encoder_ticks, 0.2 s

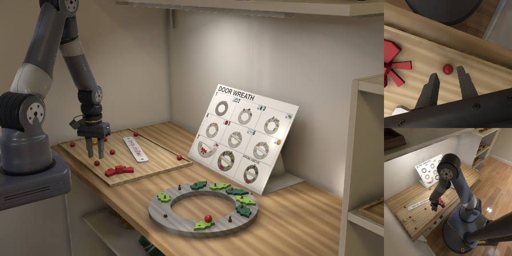R joints -29 40 117 0 23 -8, 335 155 849, 0 0 -100, -60 80 0, 33. Torso joints 538. Base. Camera -245 -1414 1460, 51 80 -30, 84 -54 -3
1715,2498,3380,2049,2313,1957,33,538,0,0,2048

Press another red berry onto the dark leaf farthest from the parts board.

1715,2537,3378,2049,2276,1956,33,538,0,0,2048
